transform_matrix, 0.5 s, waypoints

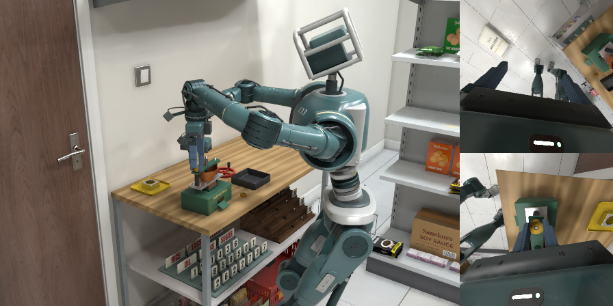R 505 -81 184, 0 0 -100, 97 -23 0, 25. L 442 237 354, 0 0 -100, 0 -100 0, 110. Base. Camera 181 1635 904, 11 -93 -35, -99 -11 0
right matrix: 0.231 0.973 -0.001 0.505 0.973 -0.231 0.000 -0.081 -0.001 -0.001 -1.000 0.184; gripper: 0.025
left matrix: 1.000 -0.001 0.000 0.442 -0.001 -1.000 0.001 0.237 0.000 -0.001 -1.000 0.354; gripper: 0.110
base: 0.000 0.000 0.000

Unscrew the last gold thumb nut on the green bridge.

right matrix: -0.758 0.653 0.000 0.505 0.653 0.758 -0.002 -0.080 -0.001 -0.002 -1.000 0.184; gripper: 0.001
left matrix: 1.000 -0.001 0.000 0.442 -0.001 -1.000 0.001 0.238 0.000 -0.001 -1.000 0.354
